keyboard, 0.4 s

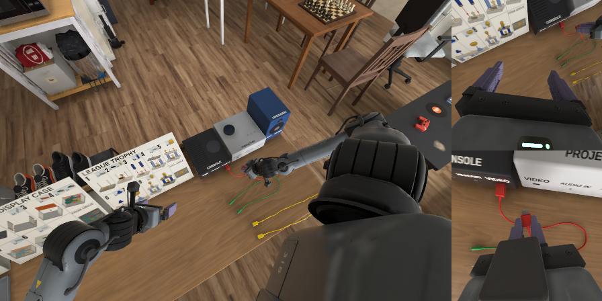R 108 912 342, -35 88 32, 67 0 74, 20. L -230 643 106, 11 90 41, 99 -7 -12, 94. Base. Camera 980, 0 90 44, 100 0 0

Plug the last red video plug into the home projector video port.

R> a15 f13 w31 e15 x20
